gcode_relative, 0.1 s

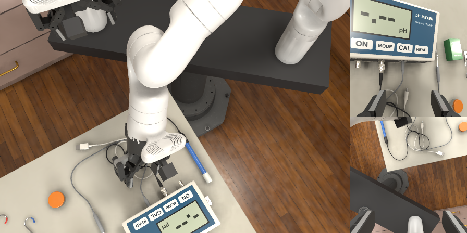R 344 -155 365, 2 8 -100, 48 -88 -6, 85. L 561 -27 143, 49 -4 -87, 60 -71 37, 61. Camera 645 69 880, -29 -6 -95, -18 98 -1

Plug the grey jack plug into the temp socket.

G4 P0
